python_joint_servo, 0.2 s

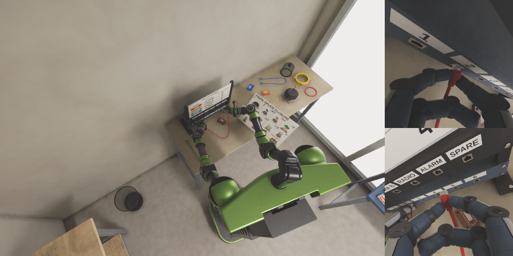R joints 7 27 70 70 -74 64, 757 -142 1026, 62 35 -70, 8 -92 -38, 0, tips 0 -14 147, 12 8 143, -12 -22 97. L joints -5 27 50 -92 36 -118, 773 64 911, 62 -24 -74, 38 -74 56, 0, tips 0 15 148, 12 -5 140, -12 21 97. Torso joints 728. Base. Camera -32 371 2552, 43 -11 -89, -34 -94 -5
right.servo_j([0.118, 0.467, 1.226, 1.223, -1.289, 1.116])
right.gripper.move(0.000)
right.move_thumb(0.000, -0.014, 0.147)
right.move_index(0.012, 0.008, 0.143)
right.move_middle(-0.012, -0.022, 0.097)
left.servo_j([-0.095, 0.467, 0.874, -1.611, 0.628, -2.059])
left.gripper.move(0.000)
left.move_thumb(0.000, 0.015, 0.148)
left.move_index(0.012, -0.005, 0.140)
left.move_middle(-0.012, 0.021, 0.097)
torso.move(0.728)
base.move(0.000, 0.000, 0.000)

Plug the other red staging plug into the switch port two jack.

right.servo_j([0.117, 0.472, 1.216, 1.224, -1.287, 1.112])
right.move_thumb(0.000, 0.000, 0.142)
right.move_index(0.012, -0.014, 0.130)
left.servo_j([-0.090, 0.508, 0.808, -1.577, 0.632, -2.105])
left.move_thumb(0.000, -0.004, 0.140)
left.move_index(0.012, 0.020, 0.123)
left.move_middle(-0.012, 0.022, 0.097)
